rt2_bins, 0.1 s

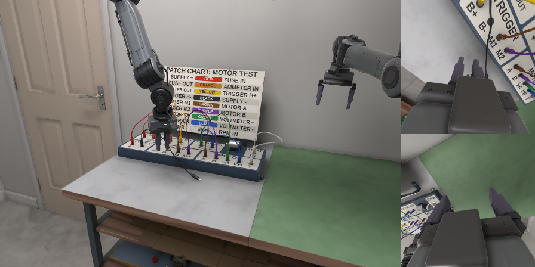R 369 -78 1121, 1 2 -100, 1 -100 -2, 94. L -42 431 975, 14 18 -97, 79 -62 0, 22. Base. Camera -732 -156 1353, 80 49 -34, 52 -85 1

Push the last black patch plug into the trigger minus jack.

0 128 128 128 128 128 128 0 131 117 126 114 138 138 195 128 128 128
